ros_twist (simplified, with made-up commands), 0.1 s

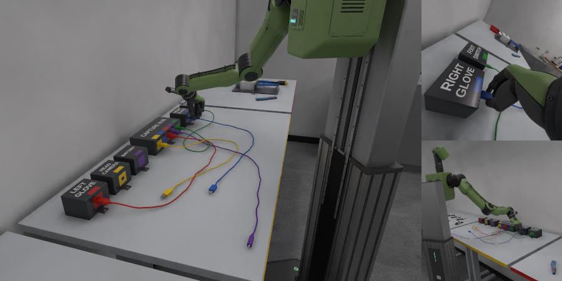R 335 -577 42, -3 -9 -100, -63 -78 9, 10, tips 15 35 124, 24 61 125, 6 59 125, -10 43 56. Base. Camera 470 746 517, -14 -90 -41, -99 16 -1

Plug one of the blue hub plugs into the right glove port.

twist: {linear: {x: 0.018, y: -0.005, z: -0.001}, angular: {x: 0.10, y: -0.02, z: -0.08}}
gripper: {position: 0.000}
thumb: {thumb_x: 0.000, thumb_y: 0.000, thumb_z: 0.000}
index: {index_x: 0.000, index_y: 0.000, index_z: 0.000}
middle: {middle_x: 0.000, middle_y: 0.000, middle_z: 0.000}
ring: {ring_x: 0.000, ring_y: 0.000, ring_z: 0.000}
cmd_vel: {linear: {x: 0.000, y: 0.000}, angular: {z: 0.00}}
